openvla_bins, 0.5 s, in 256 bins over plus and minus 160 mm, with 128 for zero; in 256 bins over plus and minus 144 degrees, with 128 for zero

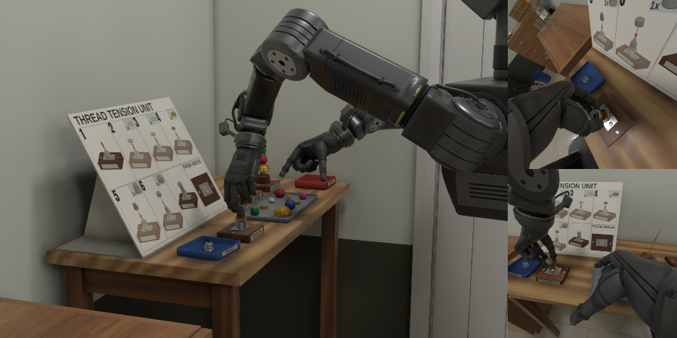R 106 14 1602, -32 86 -39, -86 -9 50, 61, tips 13 -11 103, 13 89 104, 5 37 63, -9 33 56, -18 33 50. L -27 74 1510, 11 91 40, 41 -41 81, 15, tips 13 -25 104, 20 -53 105, 5 -53 105, -9 -36 47, -18 -35 43. Base. Camera 409, 0 -98 -18

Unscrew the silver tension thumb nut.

128 128 128 128 128 128 192 128 128 128 128 128 128 128 128 128 128 128 128 128 128 128 127 128 128 128 161 134 67 127 143 133 129 120 130 128 120 130 128 128 128 128 128 128 128 128 128
